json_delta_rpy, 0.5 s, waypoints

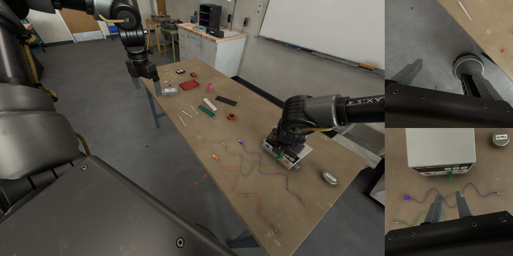R 583 -130 984, 37 -20 -91, -34 -94 7, 30. L 468 464 1166, 0 0 -100, 0 -100 0, 110. Camera 119 40 1483, 59 34 -74, 50 -87 0

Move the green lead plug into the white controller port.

{"right": {"position": {"x": 43.1, "y": -29.5, "z": -78.9}, "rotation": {"roll": 2.2, "pitch": -5.0, "yaw": -8.0}}, "left": {"position": {"x": 0.3, "y": -0.5, "z": -0.2}, "rotation": {"roll": 0.0, "pitch": 0.1, "yaw": 0.1}}}
